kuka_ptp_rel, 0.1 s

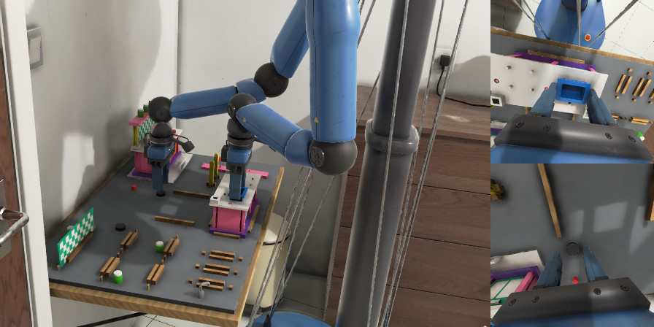R joints -20 17 63 0 -80 20, 500 -64 813, 0 0 -100, 0 100 0, 41. L joints -44 -19 115 0 -96 44, 251 51 885, 0 0 -100, 0 100 0, 57. Torso joints 801. Base. Camera 36 1354 1536, 14 -91 -40, -98 -18 7

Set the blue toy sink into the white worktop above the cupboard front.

L: PTP_REL {A1 -0.01, A2 -0.02, A3 -0.81, A4 0.00, A5 0.84, A6 0.01}
L: GRIP(47.2)
